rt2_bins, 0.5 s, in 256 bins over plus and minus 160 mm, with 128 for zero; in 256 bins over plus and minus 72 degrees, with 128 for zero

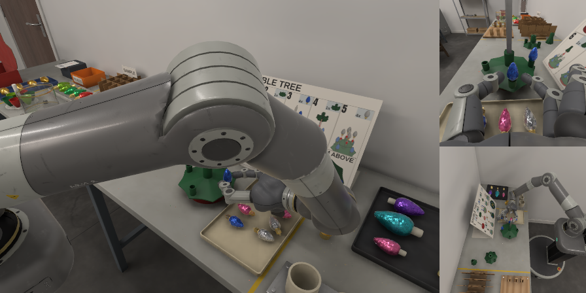R 558 -84 76, -1 96 -28, 100 0 -3, 34, tips 0 -29 176, 30 115 165, 0 28 178, -30 116 164. Base. Camera 127 -452 571, 60 57 -56, 68 -73 -2

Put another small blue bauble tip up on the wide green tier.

0 128 124 133 128 128 128 196 128 127 128 128 131 124 128 128 128 128 130 125 128 128 128
